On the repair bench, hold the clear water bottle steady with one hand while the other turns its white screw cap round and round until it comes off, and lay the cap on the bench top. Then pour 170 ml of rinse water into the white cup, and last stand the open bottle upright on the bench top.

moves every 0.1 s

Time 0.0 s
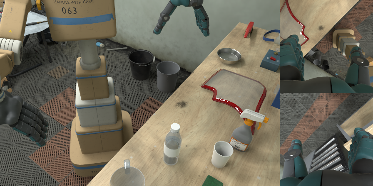C543 R385675384500600501599500516156t500404681i543593684m514593684r486593684l457593684e362636459 L537619475501600499401501485156t500597680i543407683m514407683r486407683l457407683e535528557

R498499502 L499498503
R499500502 L499500503
R499504502e503501497 L499504503e493501491
R499511501e503507497 L499510503e493508492
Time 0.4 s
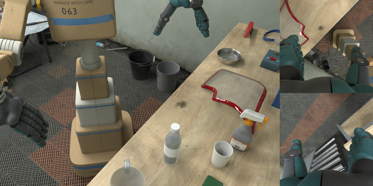C543 R385677384500600501599500516156t500404681i543593684m514593684r486593684l457593684e362637459 L537621475501600500401501485156t500597680i543407683m514407683r486407683l457407683e535528556

R499517501e503513497 L499516503e494514493
R499520501e503516498 L499520502e494516492
R499524502e502519499 L498524503e495517491
R498523502e502518499 L498522503e495517491
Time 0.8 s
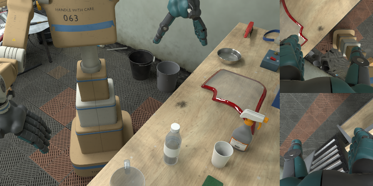C543 R385688384500600501599500516156t500404681i543593684m514593684r486593684l457593684e363646459 L537632475501600500401501485156t500597680i543407683m514407683r486407683l457407683e535537556

R498519502e502516498 L499519503e494517492
R498517502e502516497 L499517503e494516493
R499519502e503516497 L499518503e494517492
R499520502e503517497 L499519503e494517492
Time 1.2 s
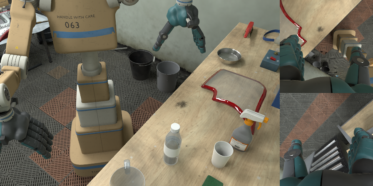C543 R385697384500600501599500516156t500404681i543593684m514593684r486593684l457593684e362655459 L537641475501600499401501485156t500597680i543407683m514407683r486407683l457407683e535546556

R499520501e503517497 L499519503e495517492
R499519501e502516497 L498519503e495517492
R499519502e502516497 L498519503e495517492
R499519502e502517497 L499519503e495517492
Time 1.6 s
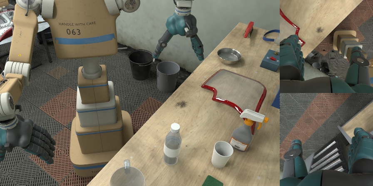C543 R385706384500600501599500516156t500404681i543593684m514593684r486593684l457593684e362665459 L537650475501600499401501485156t500597680i543407683m514407683r486407683l457407683e536556556

R499518502e502516497 L499517503e495517493
R499518501e502516497 L499517503e495517493
R498518501e502516497 L499518503e495517493
R498518501e502517497 L499518503e496517493
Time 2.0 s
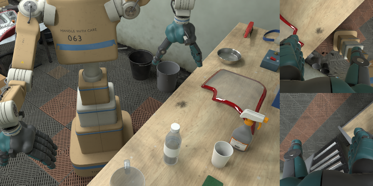C543 R385715384500600501599500516156t500404681i543593684m514593684r486593684l457593684e362674459 L537659475501600500401501485156t500597680i543407683m514407683r486407683l457407683e537565556

R499517501e502516497 L499517503e496517493
R499514501e502515496 L499514503e496517494
R499509501e502510496 L499508503e495513495
L499502503
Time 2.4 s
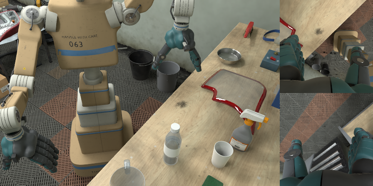C543 R385721384500600501599500516156t500404681i543593684m514593684r486593684l457593684e362682458 L537664475501600499401501485156t500597680i543407683m514407683r486407683l457407683e538575557

hold
hold
hold
hold
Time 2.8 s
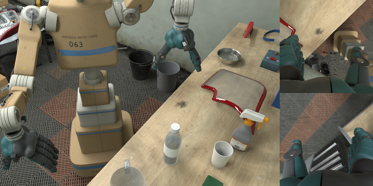C543 R385720384500600501599500516156t500404681i543593684m514593684r486593684l457593684e362682458 L537664475501600499401501485156t500597680i543407683m514407683r486407683l457407683e538575557

hold
L500499502499500500500
L501502500498501500500
L504505496496502501500
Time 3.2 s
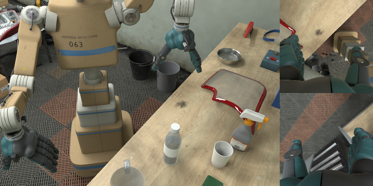C543 R385720384500600501599500516156t500404681i543593684m514593684r486593684l457593684e362682458 L537665475501600498401500486156t500597680i543407683m514407683r486407683l457407683e539576557

L506509492494502501500
L508513489492503502500
R499499501 L509516486491504502500
L510517484489504502500
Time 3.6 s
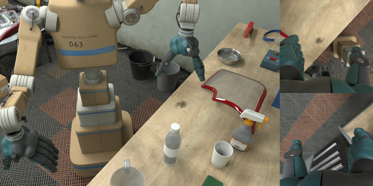C543 R385720383500600501599500516156t500404681i543593684m514593684r486593684l457593684e362682458 L542672467497599486400496492156t500597680i543407683m514407683r486407683l457407683e546583558

L509519481486505503500
L508521479484505503500
L507521478483505503500
L505520477482504503500
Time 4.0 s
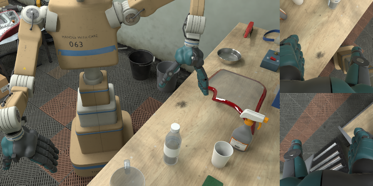C543 R385720383500600501599500516156t500404681i543593684m514593684r486593684l457593684e362682458 L545682456489593464401489502156t500597680i543407683m514407683r486407683l457407683e557599561

L504519477481504503500
L502517479481504503500
L500514481481503503500
L498511482481502503500
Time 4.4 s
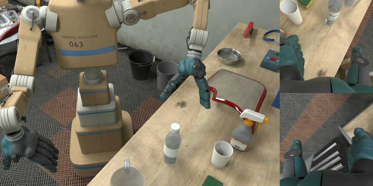C543 R385720383500600501599500516156t500404681i543593684m514593684r486593684l457593684e362682458 L546690444482579441402486511156t500597680i543407683m514407683r486407683l457407683e565616564

L497509485481501502500
L496507487482500502500
L496504489484500502500
L496502491486500502500
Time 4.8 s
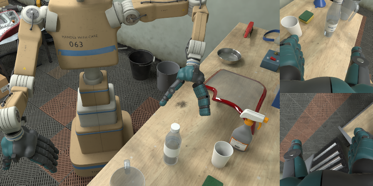C543 R385720383500600501599500516156t500404681i543593684m514593684r486593684l457593684e362682458 L545694437479561424402486516156t500597680i543407683m514407683r486407683l457407683e568634568

L496501494488500502500
L496499496490500501500
L497498498492500500500
L497498499495499500500
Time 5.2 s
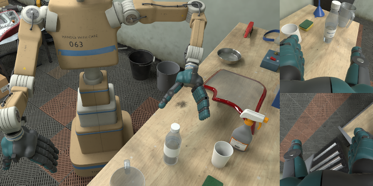C543 R385720383500600501599500516156t500404681i543593684m514593684r486593684l457593684e362682458 L544695434478550417403487518156t500597680i543407683m514407683r486407683l457407683e568646571

L498498501498499501500
hold
hold
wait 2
L499497503
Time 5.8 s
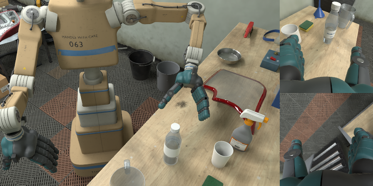C543 R385720383500600501599500516156t500404681i543593684m514593684r486593684l457593684e362682458 L543695433478549416403486518156t500597680i543407683m514407683r486407683l457407683e568647571

L499496504
L499495505
hold
hold
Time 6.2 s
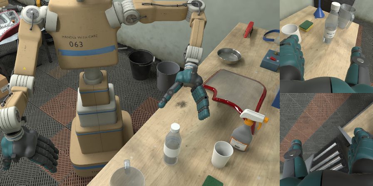C543 R385720383500600501599500516156t500404681i543593684m514593684r486593684l457593684e362682458 L543695434478549416403486518156t500597680i543407683m514407683r486407683l457407683e568644571

hold
R504496498500502499500t500502500i500498500m500498500r500498500l500498500 L499498501497501500500t500497500i500503500m500503500r500503500l500503500
R510492495500505498500t500508500i500492500m500492500r500492500l500492500 L498499499494501500500t500491500i500509500m500509500r500509500l500509500
R520485491499509496500t500511500i500488500m500488500r500488500l500488500 L498502497491501501500t500488500i500512500m500512500r500512500l500512500
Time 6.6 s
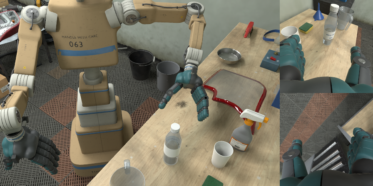C543 R388719382502600501599498510154t500408681i543588684m514588684r486588684l457588684e363680457 L543695433477544413403487520154t500592681i543412684m514412684r486412684l457412684e567649572

R528481488499512495500t500511500i500489500m500489500r500489500l500489500 L497505494487501501500t500489500i500512500m500512500r500512500l500512500
R534476487500515494500t500510499i500489499m500489499r500489499l500489499 L495508491485500500500t500490500i500511500m500511500r500511500l500511500
R537472488501516494500t500509499i500489500m500489500r500489500l500489500 L493511489484500500500t500490500i500511500m500511500r500511500l500511500
R537469491501517494500t500509499i500489500m500489500r500489500l500489500 L490511487483498499500t500490500i500511500m500511500r500511500l500511500
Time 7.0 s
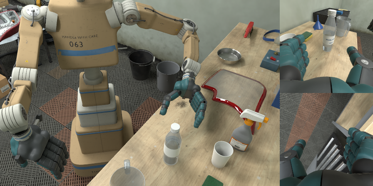C543 R404708375510600501599490487128t500420681i543574684m514574684r486574684l457574684e372667452 L541700428476524406403492523128t500580681i543426684m514426684r486426684l457426684e561674574

R537468494501517494500t500510499i500488500m500488500r500488500l500488500 L486510486483497499500t500490499i500509500m500509500r500509500l500509500
R536467498502517495500t500511500i500489500m500489500r500489500l500489500 L484509486485496498500t500491499i500504500m500504500r500504500l500504500
R536465501502516495500t500511500i500489500m500489500r500489500l500489500 L484507486487495498500t500498499i500503500m500503500r500503500l500503500
R536464505502516495500t500511500i500489500m500489500r500489500l500489500 L488505490491495499500t500497500
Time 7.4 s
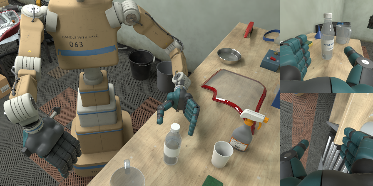C543 R421694373517599501591485462104t500431681i543561684m514561684r486561684l457561684e381651449 L535704421482503402402499518113t500572681i543432684m514432684r486432684l457432684e545701570

R534463508502517496500t500511500i500489500m500489500r500489500l500489500 L493501495494496500500t500496500i500502500m500502500r500502500l500502500
R533461510502517496500t500511500i500489500m500489500r500489500l500489500 L497500499t500499500
R531461513503517497500t500511500i500488500m500488500r500488500l500488500 Lt500495500
R529461515503517497500t500511500i500490500m500490500r500490500l500490500 L499498501t500490501i500505500m500505500r500505500l500505500
